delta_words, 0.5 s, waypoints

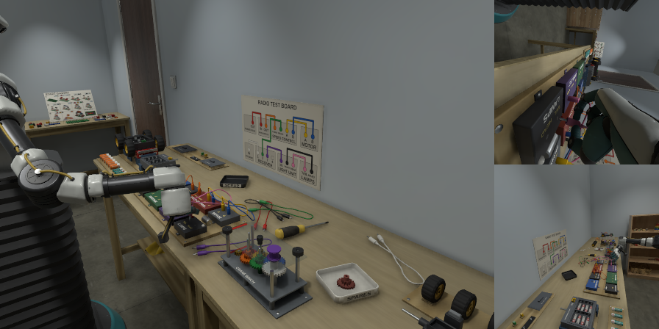R -190 468 984, 48 55 68, -78 -7 62, 1, tips 18 35 106, 23 56 108, 7 46 63, -10 43 56, -22 42 51. Base. Camera 533, -1 31 95, 100 3 0

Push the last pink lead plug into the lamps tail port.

R down 4 away 1 tipright 1t503513493i498489493m500500499r500500500l501500500 B500500500
